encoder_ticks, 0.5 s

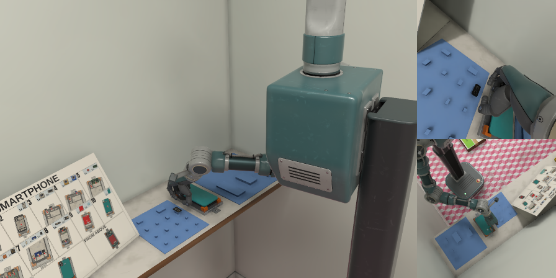R joints 19 23 -34 92 3 -69 46, 560 -130 882, 0 0 -100, 98 -18 0, 17, tips 17 24 106, 17 69 106, 6 44 73, -10 40 65, -21 39 59. Torso joints 860. Base. Camera -189 712 1630, 54 -74 -41, -82 -57 -5
2260,2307,1662,3100,2082,1264,2573,17,17,24,106,17,69,106,6,44,73,-10,40,65,-21,39,59,860,0,0,2048

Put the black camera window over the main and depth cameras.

2262,2277,1648,3063,2053,1284,2587,22,16,21,107,16,73,107,6,44,74,-10,40,66,-21,39,59,860,0,0,2048
